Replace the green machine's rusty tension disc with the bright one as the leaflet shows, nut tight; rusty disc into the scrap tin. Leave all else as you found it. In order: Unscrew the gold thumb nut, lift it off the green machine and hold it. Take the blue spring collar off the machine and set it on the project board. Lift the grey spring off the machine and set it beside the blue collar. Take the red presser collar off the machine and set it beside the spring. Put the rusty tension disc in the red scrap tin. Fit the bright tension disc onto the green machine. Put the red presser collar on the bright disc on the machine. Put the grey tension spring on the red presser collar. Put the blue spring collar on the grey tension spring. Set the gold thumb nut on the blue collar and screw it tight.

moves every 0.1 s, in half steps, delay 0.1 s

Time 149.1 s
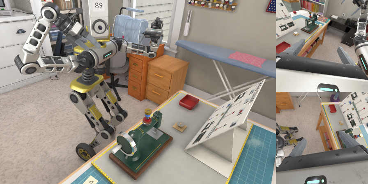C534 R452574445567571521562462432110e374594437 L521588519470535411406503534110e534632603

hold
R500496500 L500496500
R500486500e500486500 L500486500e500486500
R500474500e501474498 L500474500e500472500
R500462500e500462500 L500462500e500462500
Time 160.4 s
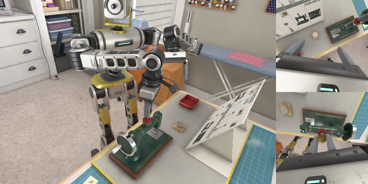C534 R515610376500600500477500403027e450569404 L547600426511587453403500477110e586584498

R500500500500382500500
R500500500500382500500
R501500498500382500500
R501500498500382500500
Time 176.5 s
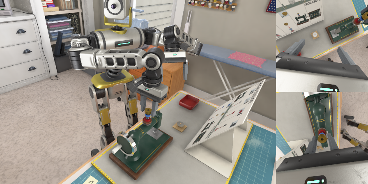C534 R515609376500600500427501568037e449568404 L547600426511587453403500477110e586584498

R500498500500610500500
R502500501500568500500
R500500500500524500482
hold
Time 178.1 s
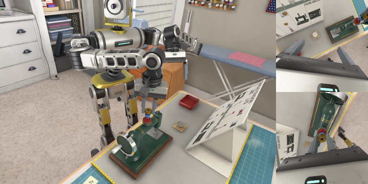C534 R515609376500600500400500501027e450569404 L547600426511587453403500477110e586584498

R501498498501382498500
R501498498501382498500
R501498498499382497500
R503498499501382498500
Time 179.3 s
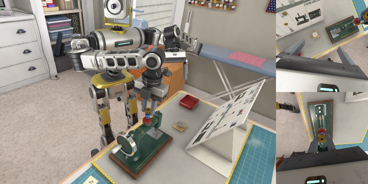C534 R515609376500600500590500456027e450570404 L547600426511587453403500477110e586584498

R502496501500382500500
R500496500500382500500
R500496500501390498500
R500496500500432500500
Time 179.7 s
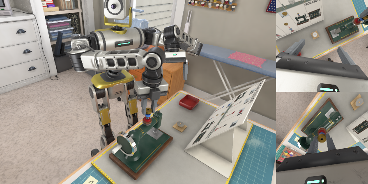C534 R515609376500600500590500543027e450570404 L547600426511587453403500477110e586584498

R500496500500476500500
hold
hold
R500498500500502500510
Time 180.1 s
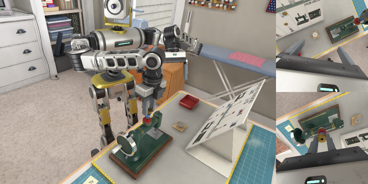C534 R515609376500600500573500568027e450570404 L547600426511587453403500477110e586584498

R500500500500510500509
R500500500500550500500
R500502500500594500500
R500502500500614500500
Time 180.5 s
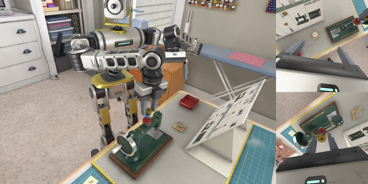C534 R515609376500600500589500546036e450570404 L547600426511587453403500477110e586584498

R500502500500618500500
R499502502500618500500
R499500502500618500500e500492500
R500500500500618500500
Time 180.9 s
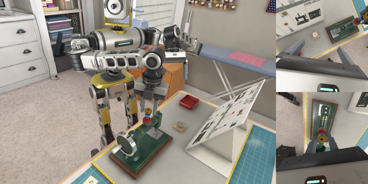C534 R515609376500600500592500460036e450570403 L547600426511587453403500477110e586584498

R500500500500618500500
R500502500500616500500
R500500500500616500500
R500500500500618500500
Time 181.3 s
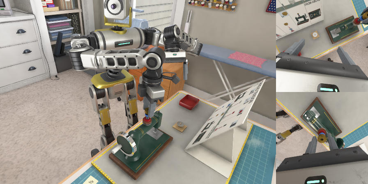C534 R515609376500600500526500404036e450569404 L547600426511587453403500477110e586584498

R500500500500618500500
R500500500500618500500
R500498500500618500500
R500498500500618500500
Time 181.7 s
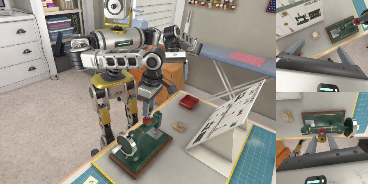C534 R515609376500600500441500420036e450569404 L547600426511587453403500477110e586584498

R500500500500618500500
R500500500500618500500
R500500500500618500500
R500500500500618500500
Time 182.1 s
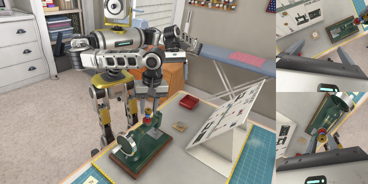C534 R515609376500600500400500497036e450568404 L547600426511587453403500477110e586584498

R500500500499618502500
R500500500499618502500
R500500500500618500500
R498500499500618500500
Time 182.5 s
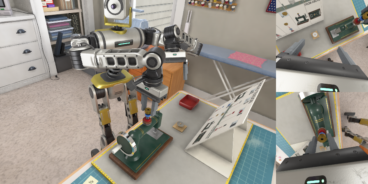C534 R515609376500600500435500576036e450568404 L547600426511587453403500477110e586584498

R498500499500610500500
R500500500500568500500e497492501
R500500500500522500482
hold
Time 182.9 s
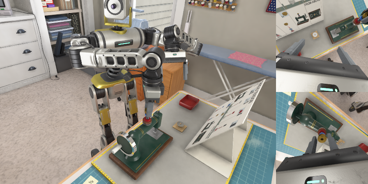C534 R515609376500600500493500600036e450567404 L547600426511587453403500477110e586584498

hold
R500500500500500500500
R500500500500492500500
R500500500500450500500
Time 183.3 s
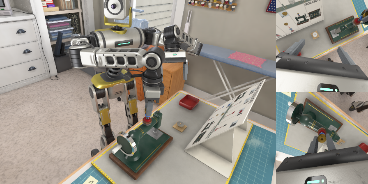C534 R515609376500600500493500600027e450567404 L547600426511587453403500477110e586584498

R500500500500406500500
R500500500500386500500
R500500500500382500500
R500500500500382500500
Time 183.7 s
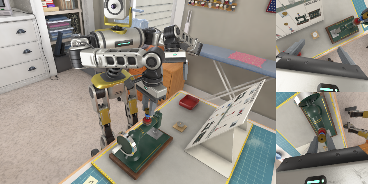C534 R515609376500600500430500572027e450567404 L547600426511587453403500477110e586584498

R500500500500382500500
R500500500500382500500
R500500500500382500500
R500498500500382500500
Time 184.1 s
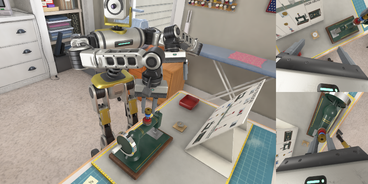C534 R515609376500600500401500490027e450568404 L547600426511587453403500477110e586584498

R500498500500382500500
R500498500500382500500
R500498500500382500500
R500498500500382500500
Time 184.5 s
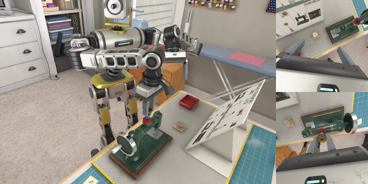C534 R515609376500600500446500416027e450568404 L547600426511587453403500477110e586584498

R500498500500382500500
R500498500500382500500
R500498500500382500500
R500498500500382500500
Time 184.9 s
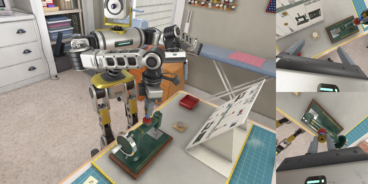C534 R515609376500600500532500405027e450569404 L547600426511587453403500477110e586584498

R500498500500382500500
R500498500500382500500
R500498500500382500500
R500496500500382500500
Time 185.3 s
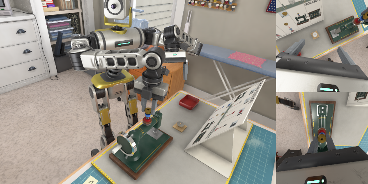C534 R515609376500600500594500466027e450569404 L547600426511587453403500477110e586584498

R500496500500382500500
R500498500500382500500
R500500500500390500500
R500500500500432500500
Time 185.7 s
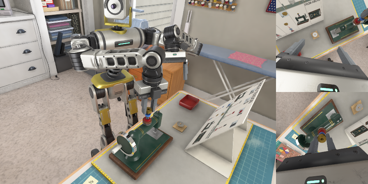C534 R515608376500600500585500552027e450569404 L547600426511587453403500477110e586584498

R500500500
hold
R500500500500500500500
hold
L499500497500500500493
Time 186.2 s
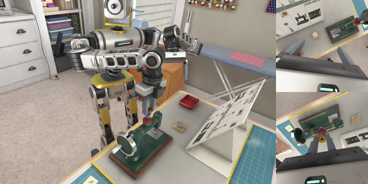C534 R515608376500600500573500568027e450569404 L547600426511587453403500477110e586584498

R500494500 L491498484500504500500
R500488500 L479496468498508499484
R500476500 L466494446496510499500
R497466497 L457492428496514499483
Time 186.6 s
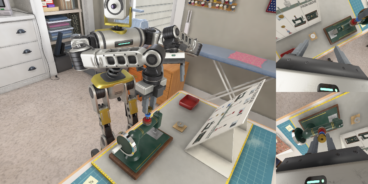C534 R515606376500600500573500568027e450569404 L543600421509587452402500481087e584584495

R482460483494500498500 L449492419496516501500
R464460469487500495500 L448492419496516501483
R441470450480500491500 L448492419494516498500
R425482434474500489500 L448492417494516498487
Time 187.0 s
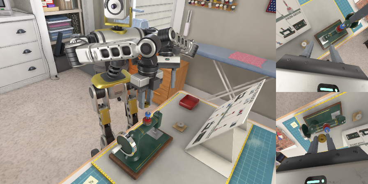C534 R510598371503600493573503568027e447565404 L533598403503586449400500493053e574581483

R421490429470500488500 L450498417496514501500
R420490430470500488500 L451504420496512501500
R421488433472500488500 L454514423496508501500
R425488434474500489500 L456524430
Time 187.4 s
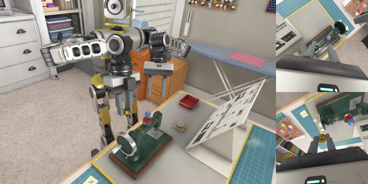C534 R492595356512595471574511566027e426566401 L521599385498584446400500503040e561578472

R442492448479500493500 L467522449498502499500
R463494466485500495500 L480514466
R484496486 L493506483
R495500496498500499500 L499502496
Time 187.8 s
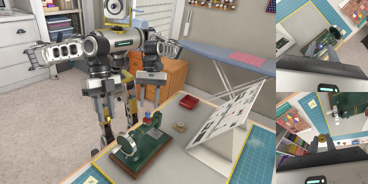C534 R481594346517589458575516564027e413568402 L515603375498584446400500504040e549578466

R500500500
hold
hold
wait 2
L500518500
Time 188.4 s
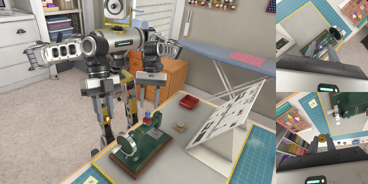C534 R480594346517589458575516564027e412569403 L515603375498584446400500504040e548578466

L500534500
L500538500
L499530502
L501518503
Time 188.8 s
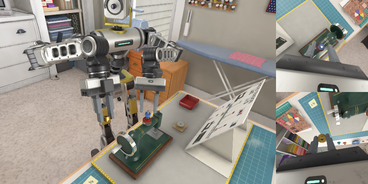C534 R480594346517589458575516564027e412569403 L515609375498584446400500504040e549581466

hold
hold
L500500500500500500478
hold
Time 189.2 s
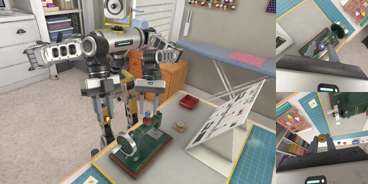C534 R480594346517589458575516564027e412569403 L515611375498584446400500504040e550583467

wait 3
L500500500500500500497
hold
L500500500500500500497
L500500500500500500497
L500498500500500500497
L500492500500500500497
L498482499500500500497
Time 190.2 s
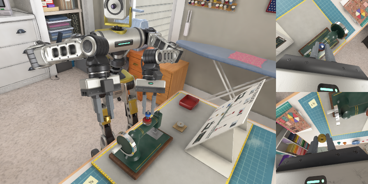C534 R480594346517589458575516564027e412569403 L515611375498584446400500504021e550582467

L498470499500500500497
L502464505500498500497
L518464527500494500497
L535468552500490500497
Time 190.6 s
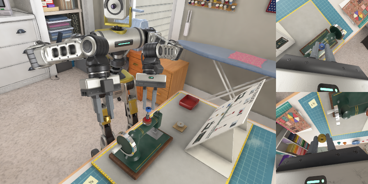C534 R480594346517589458575516564027e412569403 L516604376499584446400500503021e549579466

L551482574500486500500
L556496589500484500500
L559504594502482501500e577522554
Re497496501 L561506595502482501500e570522556
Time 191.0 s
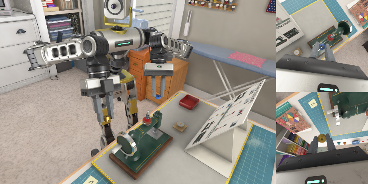C534 R480594346517589458575516564027e412569403 L527600393505583445400500492021e564580475

L561510595502482501497
L559516592502482501500
L557528592502482501500
L557538587503482499500
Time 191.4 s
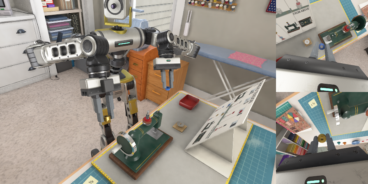C534 R480594346517589458575516564027e412568403 L540603413511583446402500479021e579584488

L551556579503486499500
L544574570502488501500
L534588556502490501500
L524596540
